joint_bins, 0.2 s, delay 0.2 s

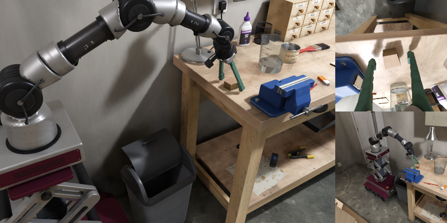R joints 7 56 4 61 3 41 -16, 806 -50 903, 37 5 -93, -15 99 0, 96. Torso joints 163. Camera 40 -867 1558, 40 70 -59, 87 -49 0

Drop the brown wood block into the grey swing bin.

128 128 128 127 128 129 128 149 128
